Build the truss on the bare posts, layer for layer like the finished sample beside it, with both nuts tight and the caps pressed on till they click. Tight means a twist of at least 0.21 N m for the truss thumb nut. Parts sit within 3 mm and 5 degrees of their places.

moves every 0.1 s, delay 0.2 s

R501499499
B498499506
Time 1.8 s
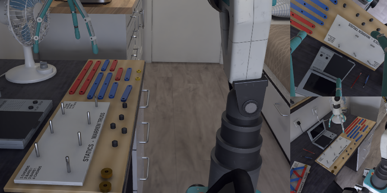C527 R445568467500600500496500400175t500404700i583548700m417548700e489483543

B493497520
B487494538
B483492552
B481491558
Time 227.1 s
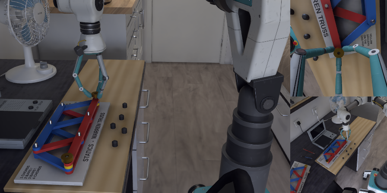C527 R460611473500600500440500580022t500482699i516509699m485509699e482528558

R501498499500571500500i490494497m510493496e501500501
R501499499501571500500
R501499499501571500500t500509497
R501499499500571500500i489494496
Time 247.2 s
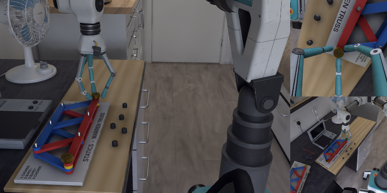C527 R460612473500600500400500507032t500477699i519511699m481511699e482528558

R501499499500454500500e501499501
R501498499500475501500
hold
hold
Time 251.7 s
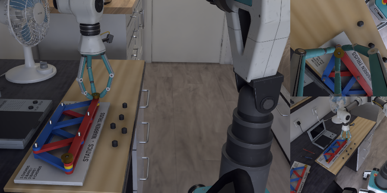C527 R460612473500600500536500407021t500484698i516505699m484506699e482528558

hold
R501499498500502500500t501514496i474501492m520483491
R501499498500505500500t501515495i472500491m522482490
R501499498500512500500i472500490m523482489
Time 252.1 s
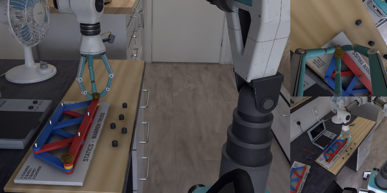C527 R460612473500600500532500405021t500484698i516504699m484507699e482528558

R501498498500526500500i471501490
R501498498500538500500m521482490
R501498498500533500500i470503490m521480490
R501498498500520500500i469506490m519478489
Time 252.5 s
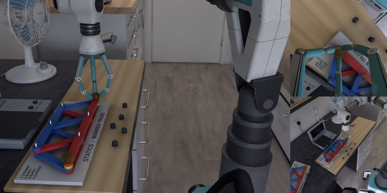C527 R460612474500600500515500401020t500485698i516503698m486510699e482528558

Rm518475489
Rt501514495i470507491m517473489
hold
Rt501514495m516472489
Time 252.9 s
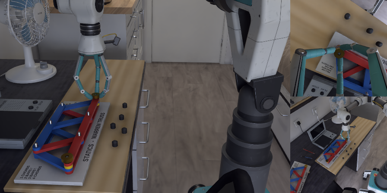C527 R460612474500600500492500400020t500485698i516501698m487513699e482529558

Rt500507498i487499496m510488496
Rt500500501i500500501m501500500
Rt500499500i501501500m499501500
Rt500499500i500503500m498501500
R502499498t500499499i501503499m497500500
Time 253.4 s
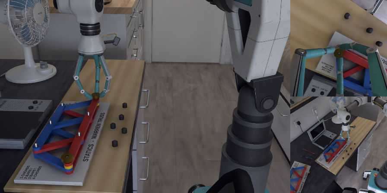C527 R460612473500600500492500400022t500484698i518499698m487513699e482529558

Rt500498499i501503500m497501500
Rt500498499i502503500
Ri501502500
R501494500
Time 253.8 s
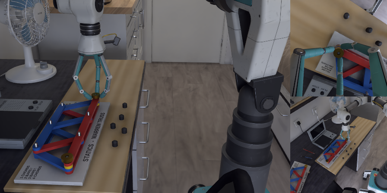C527 R460612473500600500491500400027t500481698i520502698m484514699e482529558

R501487500e502492502
R505478500500498500500t500499501i501504501m498499500
R514473502500495500500t500498502i500506501m497498500
R527476505500490500500t500498502i500506501m497498500
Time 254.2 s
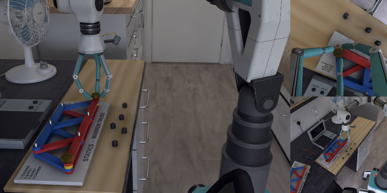C527 R460611473500600500491500400030t500480697i521503698m483515699e482528558

R539484508500483500500t500498501i500504501
R546496509501479500500m499499500
R548507509501477500500i500502500
R541517507501478500500i500501500
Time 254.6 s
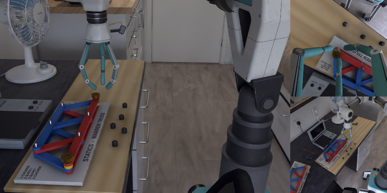C527 R467603475500600499501499400033t500477699i520510699m480513699e484524561

R530524505500481500500
R518526503500486500500e505510507
R510524500500492499500
R505517499
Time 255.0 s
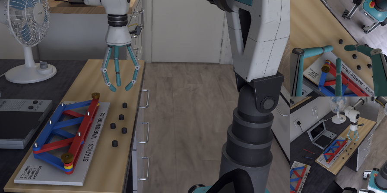C527 R480608478499600500527500404035t500476700i521512700m479512699e487527565

R502510499
R501503499500499500500
hold
hold
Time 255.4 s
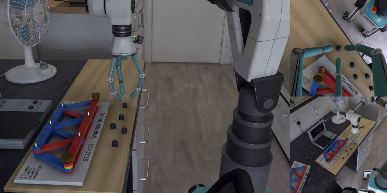C527 R483615478500600500534500406035t500476700i521512700m479512699e487529565

hold
R501504499t500503500i497499500m502499500
R501510499t500505500i495498500m504498500
R501514499t500505500i496497500m504498500
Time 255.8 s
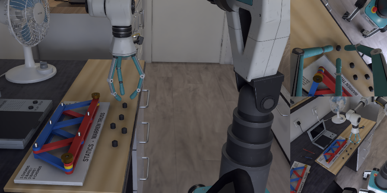C527 R483615478500600500534500406034t500477699i521512700m479512699e487529565

R500514499t500502499i498498499
R501512499t500508498i490494497m509494497
R501511499t500502499i497499499m502498499
R501509500t500506499i492496498m507496498
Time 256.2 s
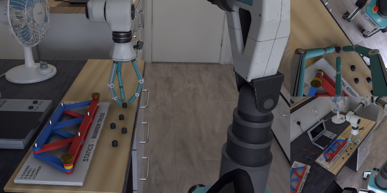C527 R483619478500600500534500406024t500482699i516509699m484510699e487531565

R501506500t500496502i505503502m496502502
R501503499m496502502
Rt500496501i506503502m496503502
R501500499i502501501m498501501
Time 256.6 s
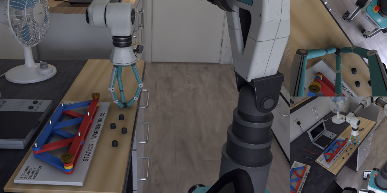C527 R483623478500600500534500406017t500484699i512507699m487507699e486533565

hold
hold
Rt500505500i495497500m505497500
hold
Rt500505500i494497499m506497499
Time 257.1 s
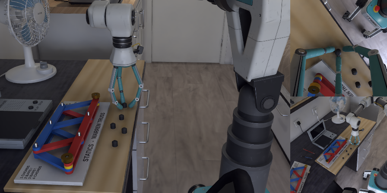C527 R483623478500600500534500406024t500482700i516509700m484509700e486533565

Rt500505500i495497500m506497500
Rt500501499i498499499m502499499
Rt500504498i493496497m506496497
Rt500508497i488493495m512493495
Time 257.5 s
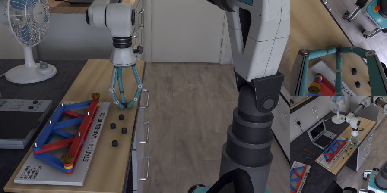C527 R483623478500600500534500406013t500487700i511506700m489507700e486533565

Rt500512496i486492494m515492494
R501495499
R501488499m513492494
R499478498
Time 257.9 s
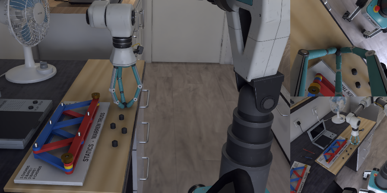C527 R483623478500600500534500406010t500488699i509506699m490506699e486533565

R497470498500499500500t500510497
R489464495500497500500e500483500
R479462491500494500500e496481494
R466465485500493500500
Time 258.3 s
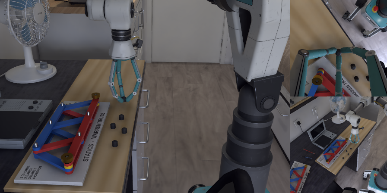C527 R482616478500600500535500406010t500488699i509506699m490506699e487531565

R455471480500492500500
R447480478500492500500
R443488476500492501500
R442494477500492501500i487491494m512491495
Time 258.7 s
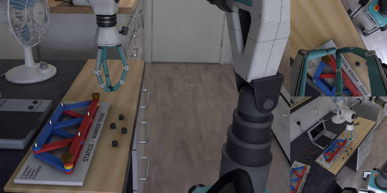C527 R470605473500600500542500409010t500488699i509506699m490506699e484525561

R445497478500492501500e483499470
R449499479500492501500
R455499481500493501500
R461501484500495501500
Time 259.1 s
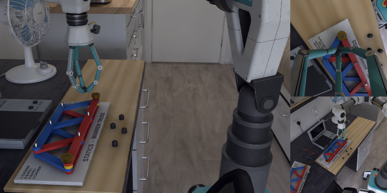C527 R451603465501600500551500414010t500488699i509505699m490505699e477525551

R468504487500496501500
R476508490500497501500
R485511493
R493510496
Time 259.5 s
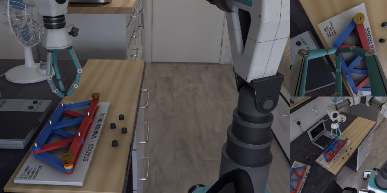C527 R437604460501600500556500417010t500488699i509505699m490505699e473525541

Rt500511496i488491495
R501502499500500501500
hold
R501499499500500501500
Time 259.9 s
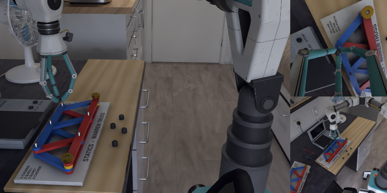C527 R434607459501600500557500418010t500488699i509505699m490505699e472527539

R501499499
R501499500
R504501503
R506502507
R505504506
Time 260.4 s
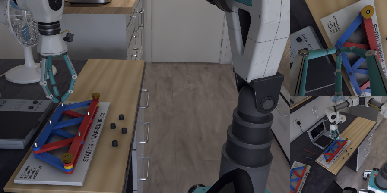C527 R434608458500600500557500418010t500488699i509505699m490505699e472527539

R503505504
R502506501
R501506500
R502505499
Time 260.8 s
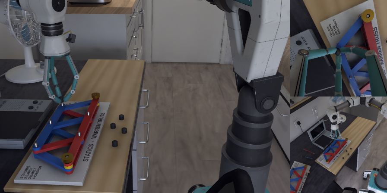C527 R435609460500600500557500418010t500488699i509505699m490505699e473528541

R501504499
R501503499
hold
hold
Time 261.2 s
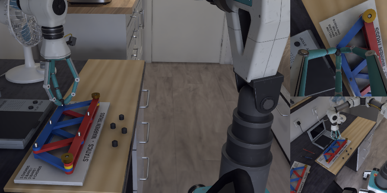C527 R435611461500600500557500418010t500488699i509505699m490505699e473529541

hold
Rt500508497i491493496m509493496
Rt500503499i497498499m503498499
Rt500499500i501500500m499500500
Rt500499500i501501500m499501500
